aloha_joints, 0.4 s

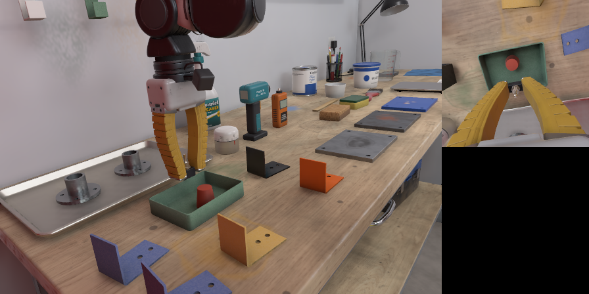R joints -63 42 146 0 90 17, 278 488 59, 0 0 -100, -72 70 0, 24. Torso joints 231. Camera -253 440 279, 95 -3 -32, -6 -99 -8
[-1.100, 0.742, 2.544, 0.000, 1.569, 0.299, 0.22, 0.231]

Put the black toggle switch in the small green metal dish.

[-1.101, 0.814, 2.612, 0.000, 1.568, 0.300, 0.03, 0.231]
